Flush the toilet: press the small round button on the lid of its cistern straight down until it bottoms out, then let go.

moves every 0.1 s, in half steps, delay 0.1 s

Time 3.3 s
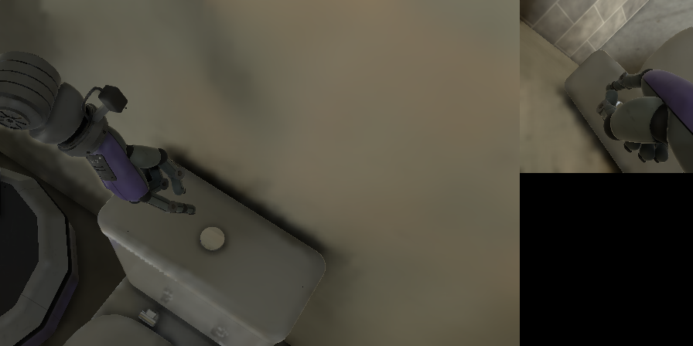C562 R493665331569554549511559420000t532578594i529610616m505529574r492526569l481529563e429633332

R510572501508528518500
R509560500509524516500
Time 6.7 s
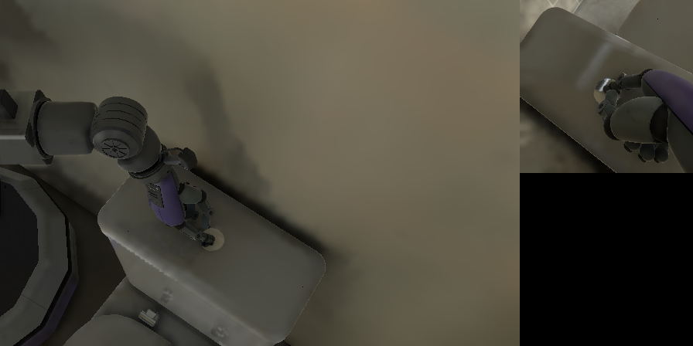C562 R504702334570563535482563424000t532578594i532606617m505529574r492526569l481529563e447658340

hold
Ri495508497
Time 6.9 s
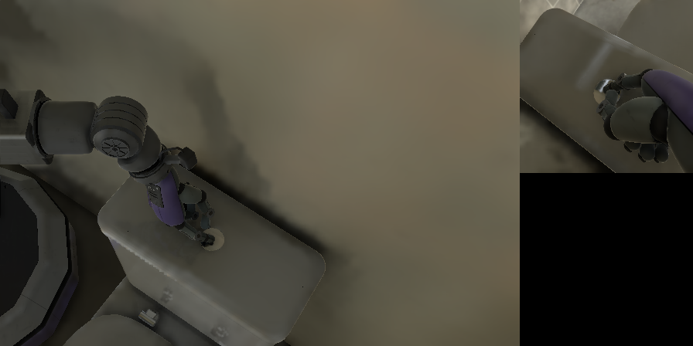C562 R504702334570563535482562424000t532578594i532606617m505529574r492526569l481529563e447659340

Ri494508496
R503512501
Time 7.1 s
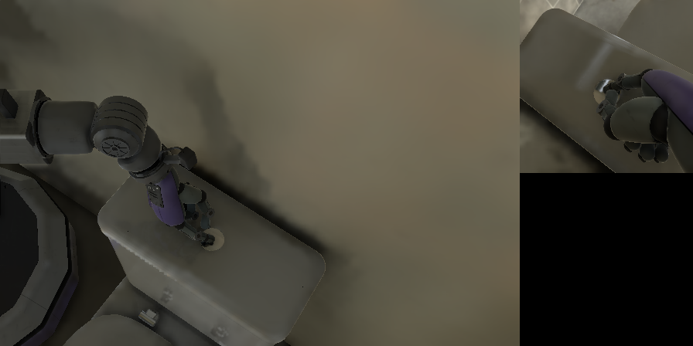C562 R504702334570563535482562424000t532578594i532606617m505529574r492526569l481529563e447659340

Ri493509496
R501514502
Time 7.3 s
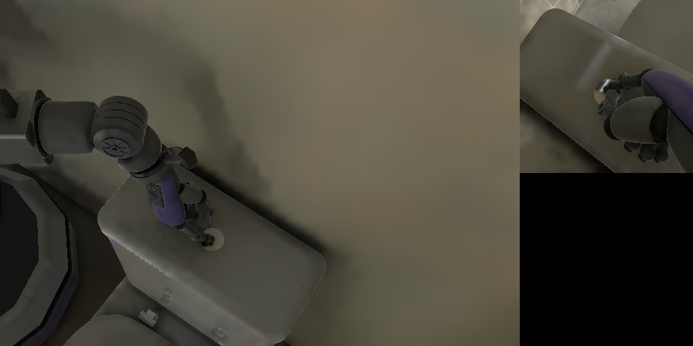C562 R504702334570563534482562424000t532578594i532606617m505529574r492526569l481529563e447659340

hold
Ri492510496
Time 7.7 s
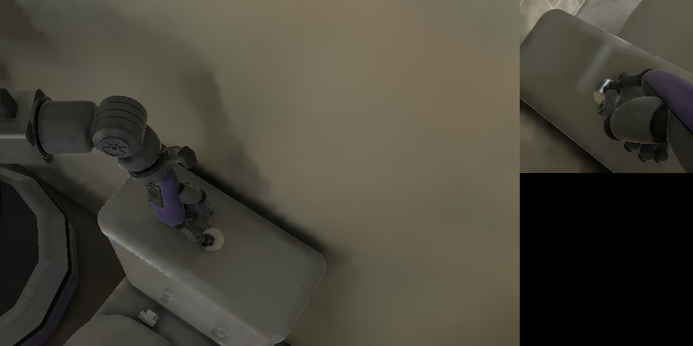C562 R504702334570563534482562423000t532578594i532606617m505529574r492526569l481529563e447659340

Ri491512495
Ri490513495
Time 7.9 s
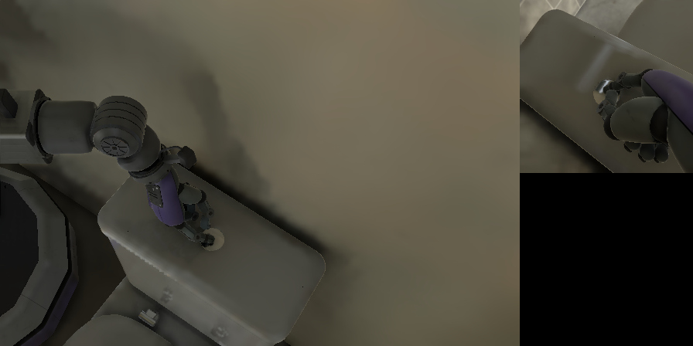C562 R504703334570563534482561423000t532578594i532605617m505529574r492526569l481529563e447659340

Ri490514494
Ri490515493
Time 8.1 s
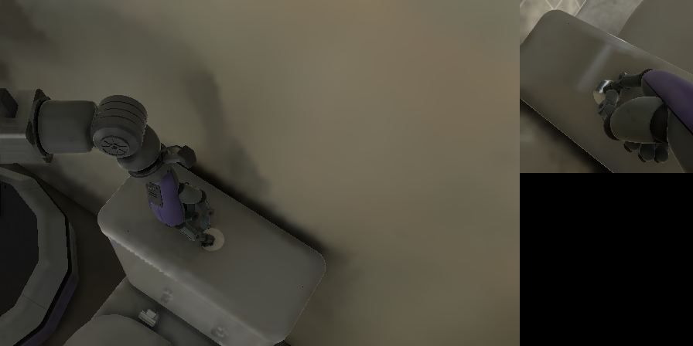C562 R504703334570563534482561423000t532578594i532605617m505529574r492526569l481529563e447659340

Ri489516492
Ri489517492
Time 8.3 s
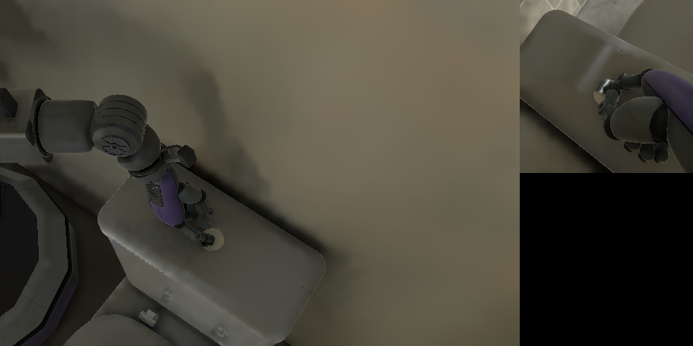C562 R504702334570563534482561423000t532578594i532606617m505529574r492526569l481529563e447659340

Ri488516492
Ri487517492
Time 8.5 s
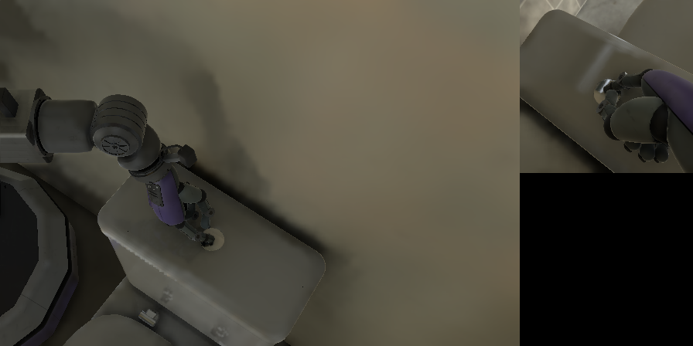C562 R504702334570563534482561423000t532578594i531606617m505529574r492526569l481529563e447659340

R502510499i487517491
R501490497i486518490
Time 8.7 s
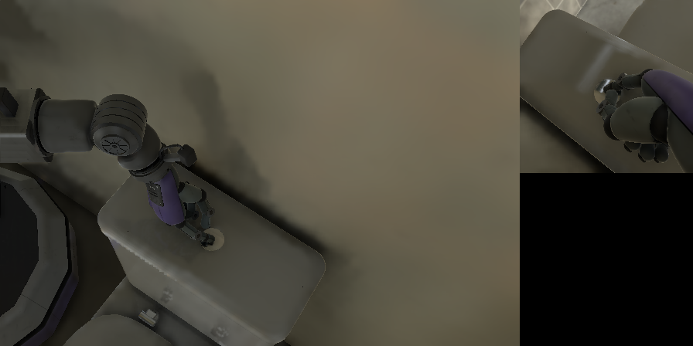C562 R504702334570563534482561423000t532578594i531607617m505529574r492526569l481529563e447659341

R497464495i486517490
R490434487
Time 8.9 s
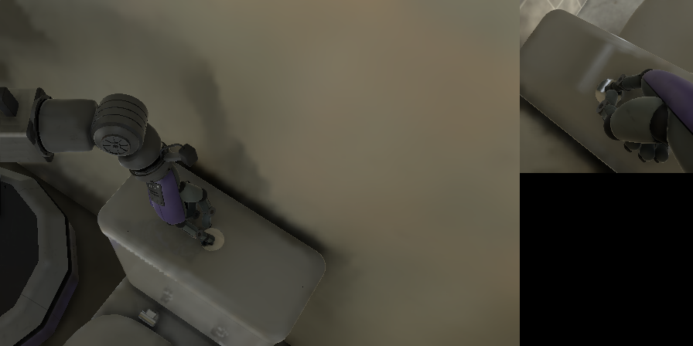C562 R505701334570563534483561423000t532578594i528610616m505529574r492526569l481529563e447658340

R484416479i490509493
R479408471i505493504
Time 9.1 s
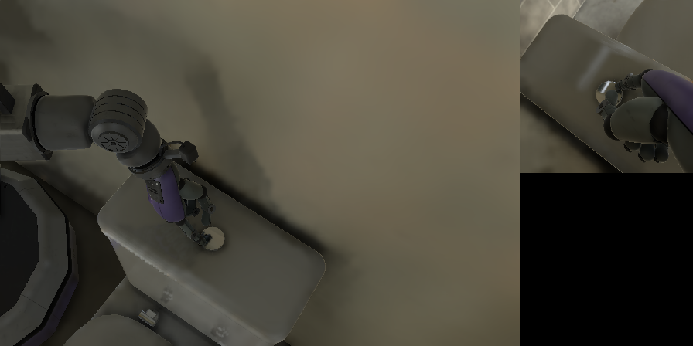C562 R504696333569562536482563424000t532578594i518623609m505529574r492526569l481529563e447653339

R475414464i509490507
R469420453i510490507
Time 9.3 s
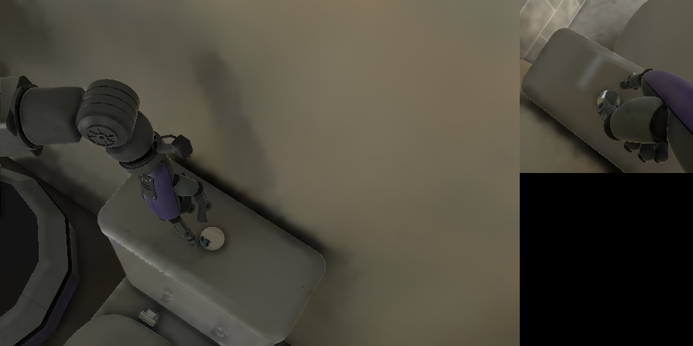C562 R502686331569562536482564425000t532578594i516624608m505529574r492526569l481529563e445645336

R468428452i506492504
R471444457i504495502
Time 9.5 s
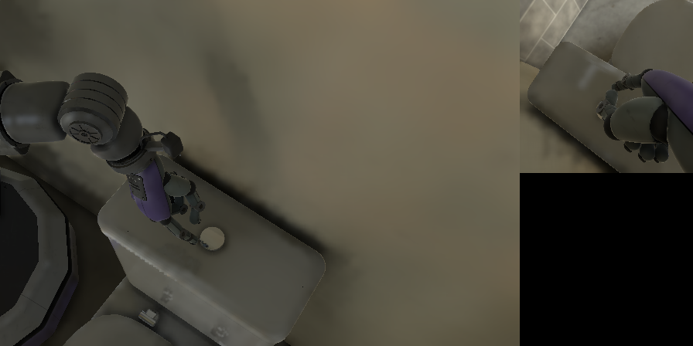C562 R500678326569562537482564426000t532578594i525615614m505529574r492526569l481529563e443638332

R478462469i503498500
R487478482i502499500
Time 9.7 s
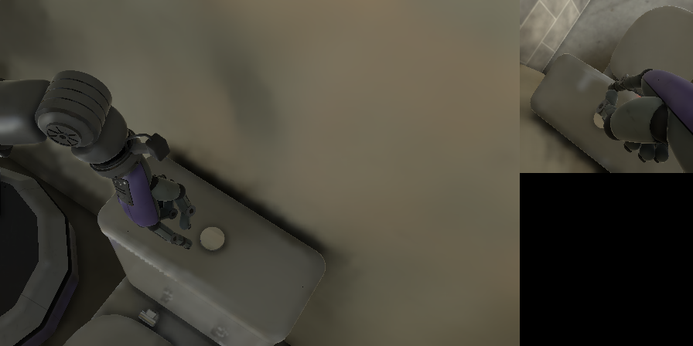C562 R497672322569562537482564426000t532578594i527611615m505529574r492526569l481529563e441634329

R494492494
hold
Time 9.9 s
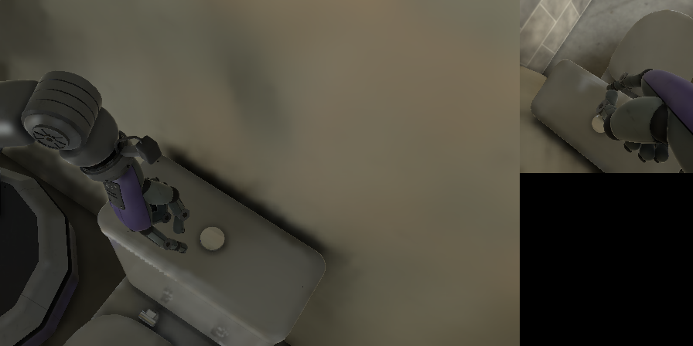C562 R495669319569562537482565426000t532578594i529611615m505529574r492526569l481529563e439631327

hold
hold
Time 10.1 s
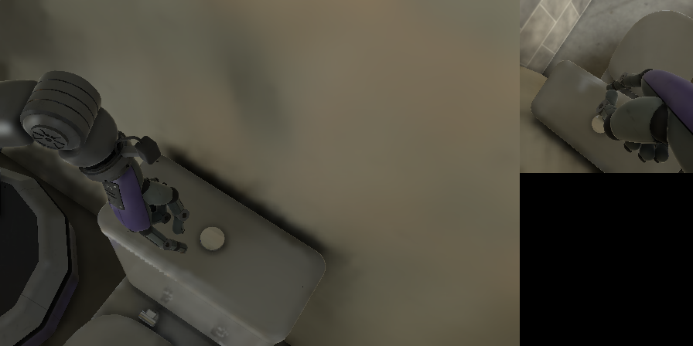C562 R495669319569562537482565426000t532578594i529610615m505529574r492526569l481529563e439631327

hold
hold
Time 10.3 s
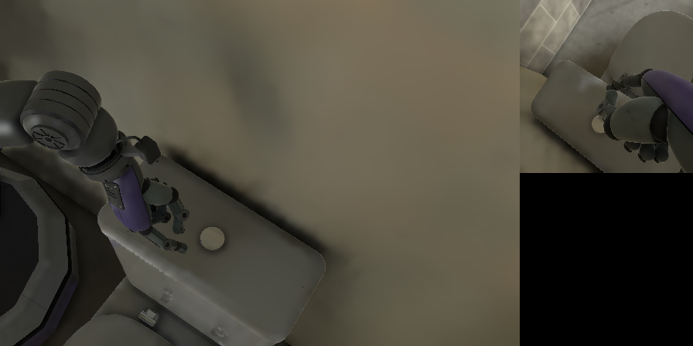C562 R495669319570562537482564426000t532578594i529610615m505529574r492526569l481529563e439631327

hold
hold
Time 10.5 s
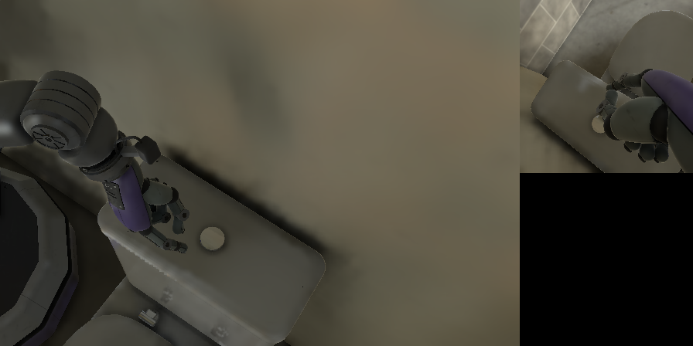C562 R495669319570562537482564426000t532578594i529610615m505529574r492526569l481529563e439631327

hold
hold
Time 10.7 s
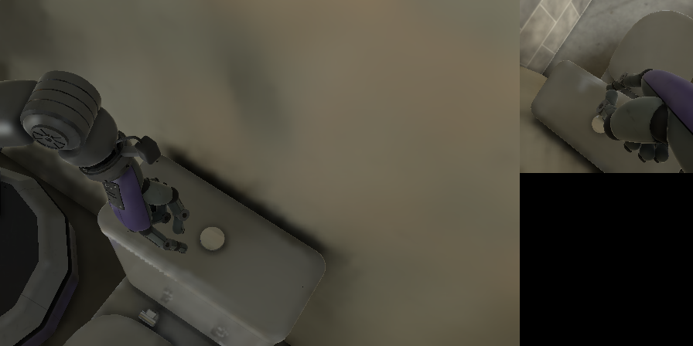C562 R495669319570562537482564426000t532578594i529610615m505529574r492526569l481529563e439631327

hold
hold
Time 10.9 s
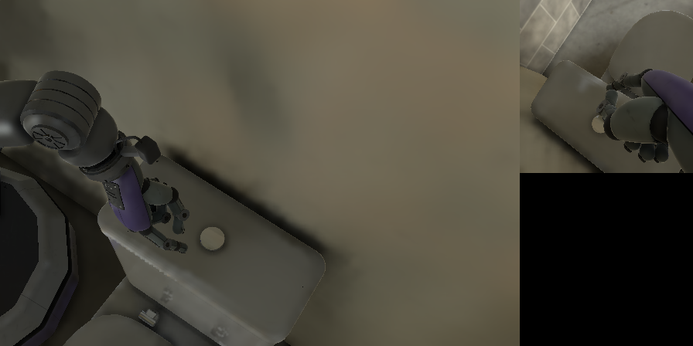C562 R495669319570562537482564426000t532578594i529610615m505529574r492526569l481529563e439631327

hold
hold
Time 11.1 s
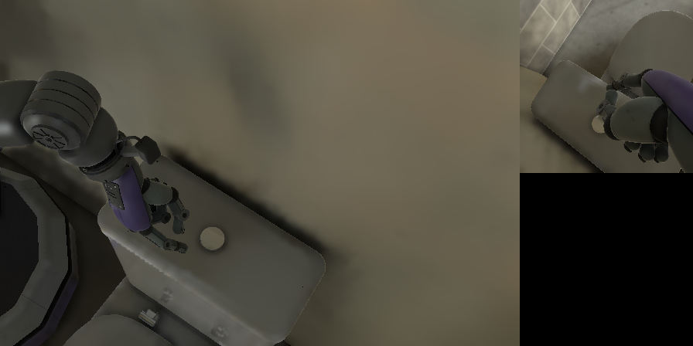C562 R495669319570562537482564426000t532578594i529610615m505529574r492526569l481529563e439631327

hold
hold
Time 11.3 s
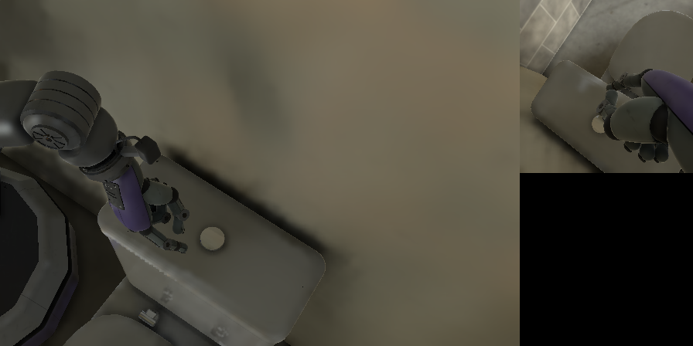C562 R495669319570562537482564426000t532578594i529610615m505529574r492526569l481529563e439631327

done
